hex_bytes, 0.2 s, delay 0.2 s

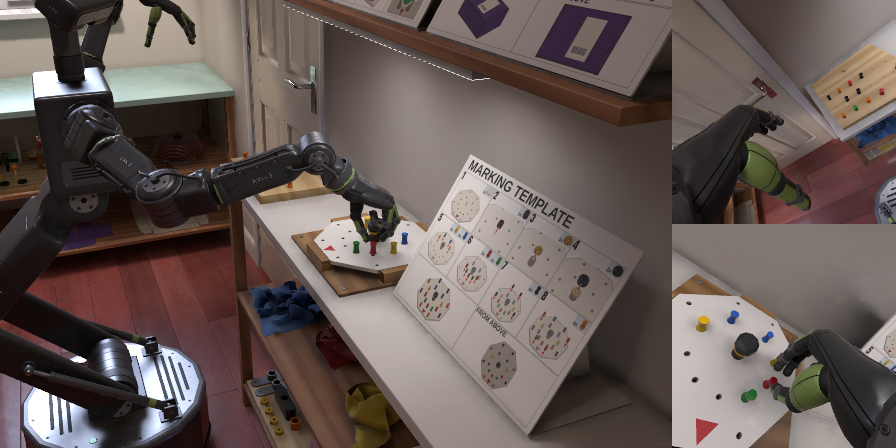R 76 606 1242, 8 100 1, 97 -8 25, 16, tips 15 31 124, 24 62 125, 6 62 125, -10 41 60, -22 39 54. L -446 342 1885, 0 100 0, -92 0 -38, 96, tips 15 12 123, 21 -106 124, 4 -106 125, -13 -107 122, -28 -104 102. Base. Camera 685, 0 42 91, 100 0 0

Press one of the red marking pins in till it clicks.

8068087F9800800800D638008008008008008008008008008017FB8127FB7FC819800800800800800800000800800800800800800800800800800800800800800800800800800
